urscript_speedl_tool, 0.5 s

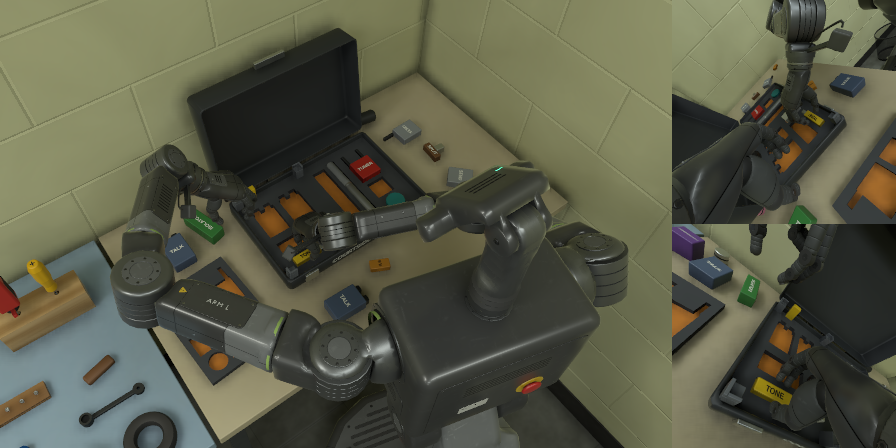R -64 1220 773, 0 100 0, -51 0 86, 28, tips 16 25 124, 24 69 126, 6 68 125, -10 41 65, -22 39 59. L -227 1116 794, 0 100 0, -94 0 -35, 44, tips 15 -17 125, 24 -76 125, 6 -76 125, -10 -40 66, -22 -40 59. Base. Camera 1268, 0 82 57, 100 0 0

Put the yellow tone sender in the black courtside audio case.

speedl(in_tool([-0.004, -0.005, 0.003, 0.00, -0.01, -0.18]), a=5) # right
rq_move(224) # right
set_thumb([-0.001, 0.016, 0.000]) # right
set_index([0.000, -0.021, 0.000]) # right
set_middle([0.000, -0.017, 0.000]) # right
set_ring([0.000, -0.002, 0.001]) # right
set_little([0.002, -0.001, 0.002]) # right
speedl(in_tool([0.001, -0.001, 0.000, 0.00, 0.00, 0.00]), a=5) # left
rq_move(139) # left
set_thumb([0.000, 0.000, 0.000]) # left
set_index([0.000, 0.000, 0.000]) # left
set_middle([0.000, 0.000, 0.000]) # left
set_ring([0.000, 0.000, 0.000]) # left
set_little([0.000, 0.000, 0.000]) # left
set_base([0.000, 0.000, 0.000])
